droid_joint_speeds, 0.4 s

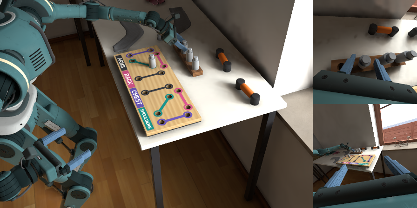R joints -36 29 65 122 129 -76 123, 285 -390 255, 71 70 -10, 69 -72 -5, 110. L joints 55 45 -58 71 -131 46 24, 679 349 67, 70 -3 -72, -4 -100 0, 54. Torso joints 386. Base. Camera 542 -1016 983, -1 72 -69, 100 -4 -6

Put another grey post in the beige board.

[0.00, 0.00, 0.00, 0.00, 0.00, 0.00, 0.00, 0.00, 0.00, -0.15, -0.02, -0.28, -0.01, -0.15, -0.10, 0.51, 0.000, 0.000, 0.000, 0.000]
